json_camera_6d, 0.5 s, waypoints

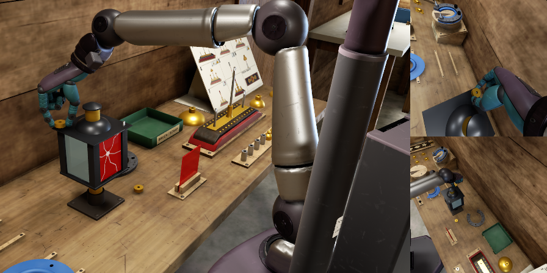R -321 -34 949, -8 88 46, -99 0 -17, 10, tips 15 29 125, 16 63 126, 7 44 70, -9 39 64, -21 40 56. Camera 665, 8 -88 -46
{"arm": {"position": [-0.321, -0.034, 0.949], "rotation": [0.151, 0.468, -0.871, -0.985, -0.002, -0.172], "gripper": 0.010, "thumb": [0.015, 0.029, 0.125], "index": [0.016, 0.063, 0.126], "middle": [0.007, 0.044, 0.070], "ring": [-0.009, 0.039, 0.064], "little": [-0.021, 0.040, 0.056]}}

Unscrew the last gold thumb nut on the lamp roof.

{"arm": {"position": [-0.321, -0.034, 0.949], "rotation": [0.151, 0.468, -0.871, -0.985, -0.001, -0.171], "gripper": 0.000, "thumb": [0.008, 0.044, 0.123], "index": [0.023, 0.049, 0.123], "middle": [0.007, 0.044, 0.069], "ring": [-0.009, 0.040, 0.064], "little": [-0.021, 0.040, 0.056]}}
